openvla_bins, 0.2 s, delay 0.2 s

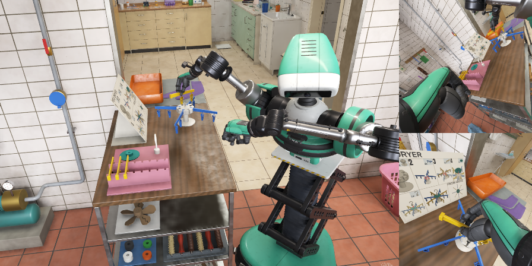R -107 -224 1795, -24 92 29, -62 -38 68, 2, tips 15 38 124, 24 55 125, 6 55 125, -10 43 56, -22 42 51. L 118 36 1147, -23 70 68, 70 60 -38, 0, tips 21 -44 80, 17 -48 124, 6 -44 74, -10 -40 66, -22 -39 60. Base. Camera 907, -4 -87 -49

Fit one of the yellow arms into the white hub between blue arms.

150 126 153 129 135 132 0 128 128 128 128 128 128 128 128 128 128 128 128 128 128 128 128 128 128 128 128 128 0 128 128 128 128 128 128 128 128 128 128 128 128 128 128 128 128 128 128
